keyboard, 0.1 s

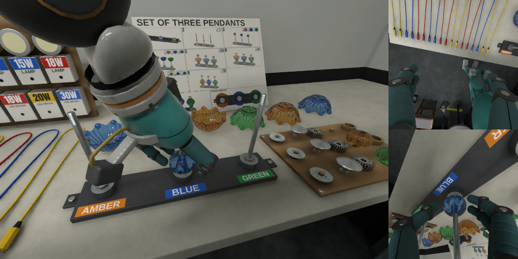R -20 188 199, 22 91 36, -86 0 51, 53, tips 0 -36 146, 12 34 147, -12 35 147. L -424 -51 13, 0 100 0, 93 0 37, 126, tips 0 75 145, 12 -74 147, -12 -74 147. Base. Head -18 32. Camera 241, 0 53 85, 100 0 0

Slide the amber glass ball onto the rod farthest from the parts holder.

R> d1 r11 w1 z2 index 0 2 0
